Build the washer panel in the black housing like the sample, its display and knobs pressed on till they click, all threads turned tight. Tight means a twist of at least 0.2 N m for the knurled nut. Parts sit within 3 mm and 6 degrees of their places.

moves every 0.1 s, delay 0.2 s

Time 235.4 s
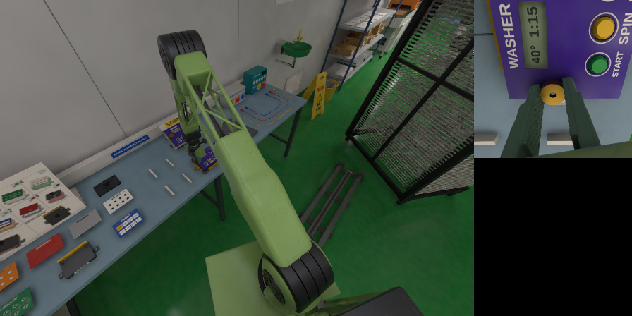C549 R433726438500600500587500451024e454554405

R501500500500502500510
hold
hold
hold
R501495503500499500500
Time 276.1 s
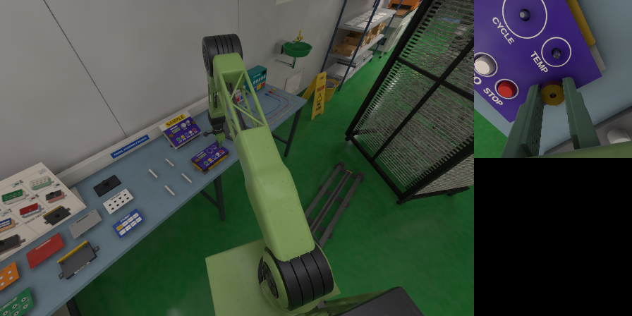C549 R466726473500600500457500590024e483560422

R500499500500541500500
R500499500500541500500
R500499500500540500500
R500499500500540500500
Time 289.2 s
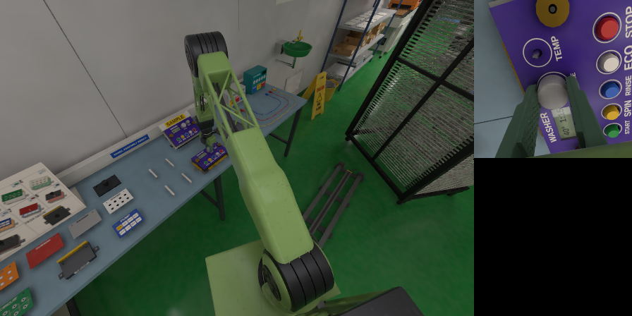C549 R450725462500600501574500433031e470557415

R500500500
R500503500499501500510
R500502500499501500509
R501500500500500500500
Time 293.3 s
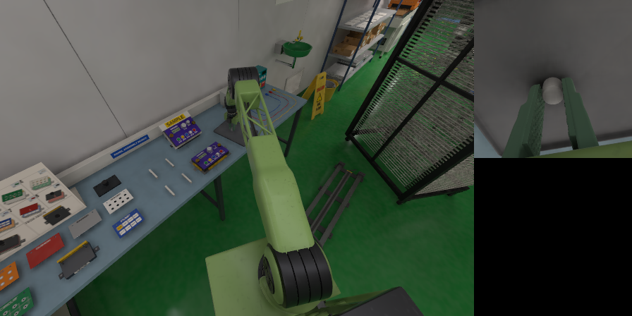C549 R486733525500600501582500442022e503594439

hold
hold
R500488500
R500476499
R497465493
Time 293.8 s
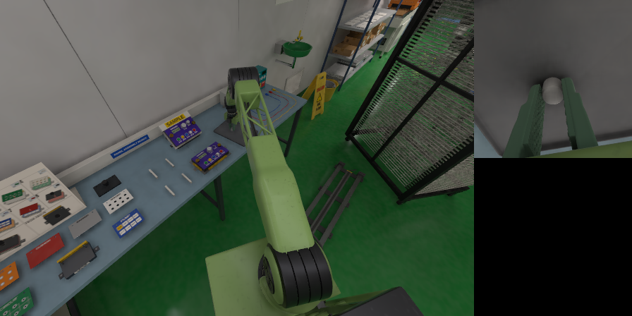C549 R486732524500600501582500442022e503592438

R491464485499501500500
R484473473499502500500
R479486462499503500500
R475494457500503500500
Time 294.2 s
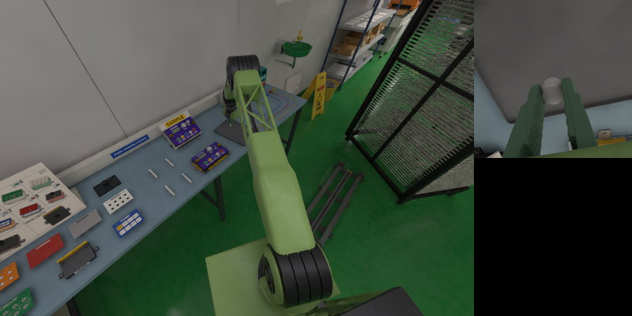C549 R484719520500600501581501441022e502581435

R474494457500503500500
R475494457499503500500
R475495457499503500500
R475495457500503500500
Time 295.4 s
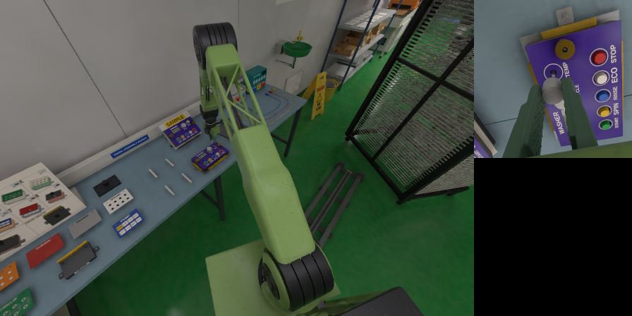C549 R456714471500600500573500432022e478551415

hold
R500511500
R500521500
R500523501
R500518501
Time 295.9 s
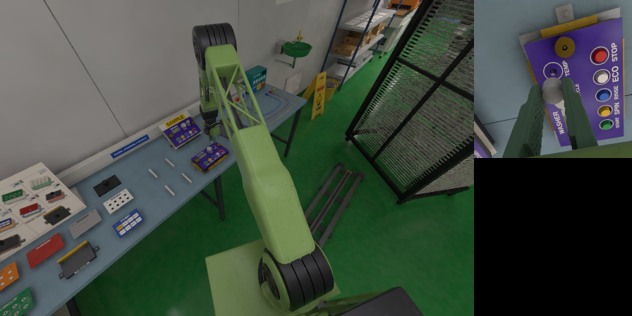C549 R455715471500600500573500432022e477553416

R500515500
R500516500
R500515500
R500516500
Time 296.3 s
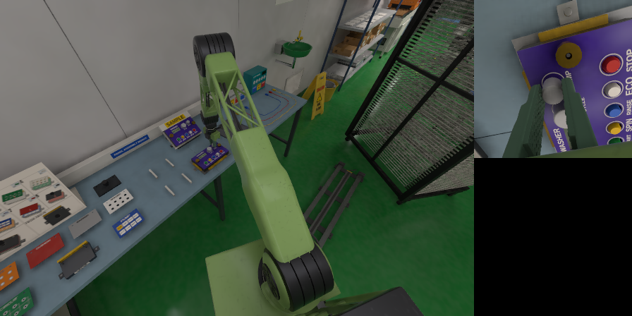C549 R455724471500600500573500432022e476560419

R500517500499500500490
R500516500
hold
hold
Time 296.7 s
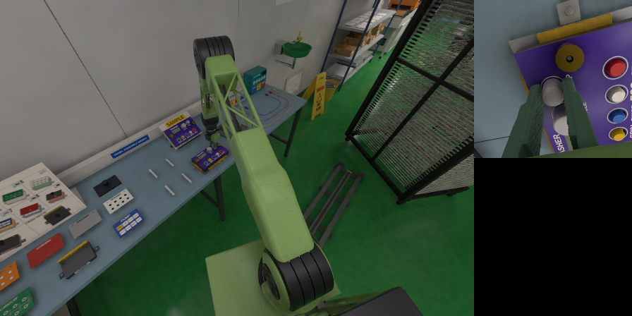C549 R455726472500600500573500432022e476561420

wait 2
R500509500
R500505500
R500500500
R500496500
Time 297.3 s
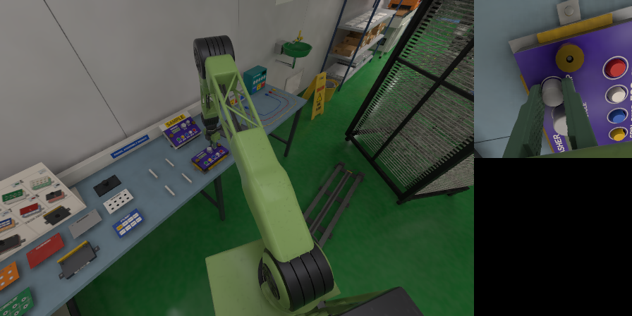C549 R455726471500600500573500432022e476561420

R500495500
hold
hold
hold
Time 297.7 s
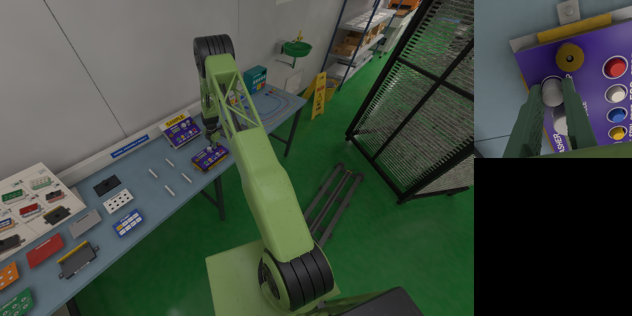C549 R455725471500600500573500432022e476560419

R500500500
R500503500500500500510
R500503500500500500509
hold
hold
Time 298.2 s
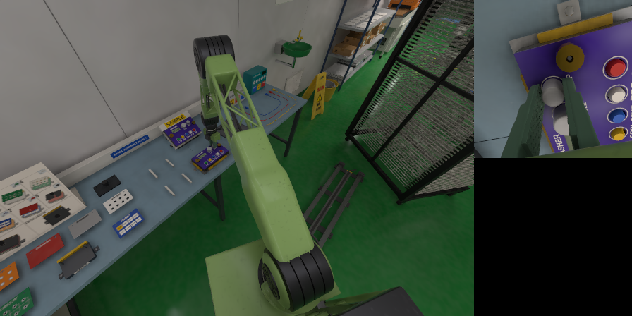C549 R455726471500600500573500432028e476561419

R500499500
R500490500
R499479498500500500540
R494470491500500500540
R488467483500500500540
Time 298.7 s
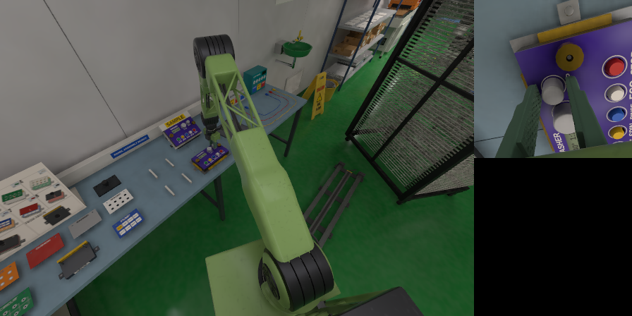C549 R455724471500600500573500432031e476559419

R482467477500500500538
R479469473
R478471471
R478471471
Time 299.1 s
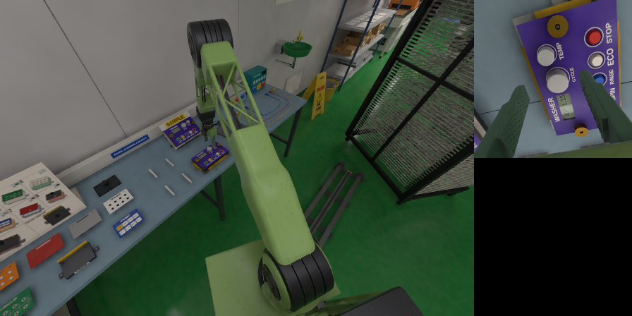C549 R451710465500600501573501432069e474547411

R478471471
R478472471
R479472472
R481474474
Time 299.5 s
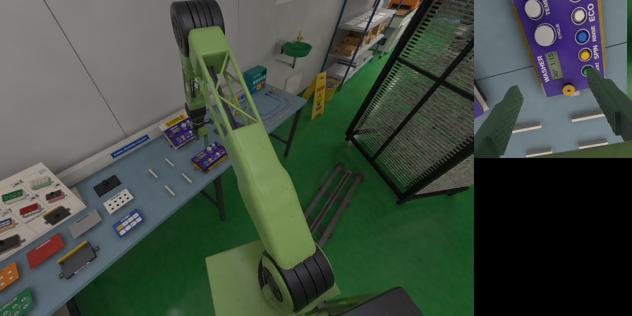C549 R441697452500600501573501432080e468534399

R485480480
R489487486
R495494493
hold
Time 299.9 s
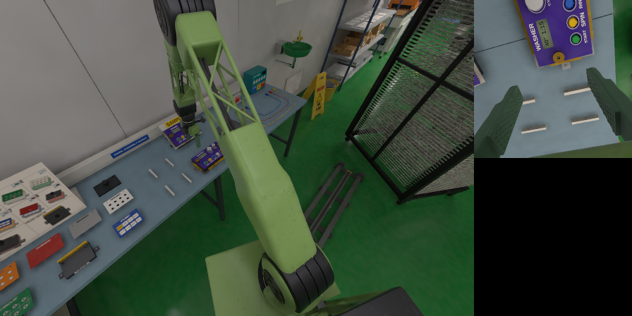C549 R432686441500600501573501432080e464524388

R500500500
hold
hold
hold
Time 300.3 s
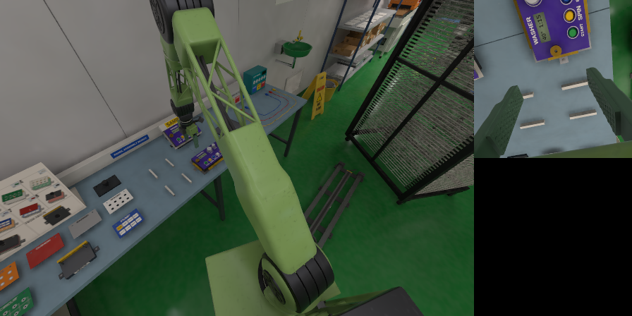C549 R431684439500600500573500432080e464523386

hold
hold
hold
hold
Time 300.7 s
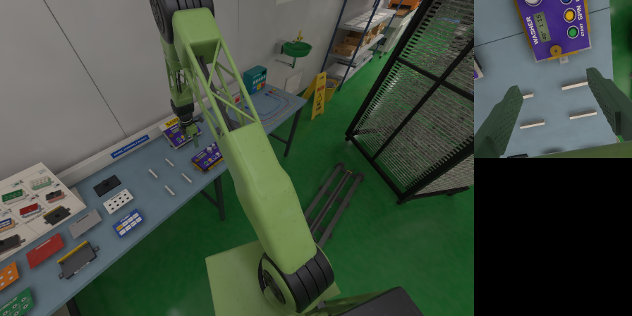C549 R431684439500600500573500432080e464523386

hold
hold
hold
hold
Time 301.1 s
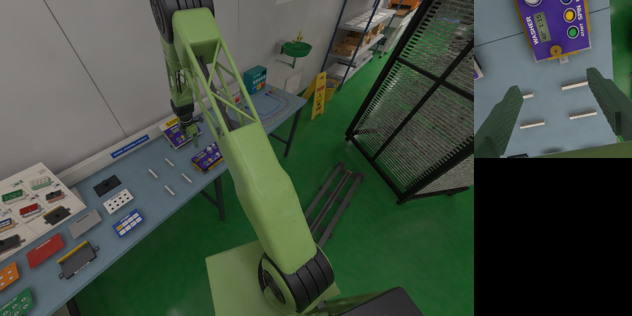C549 R431684439500600500573500432080e464523386

done
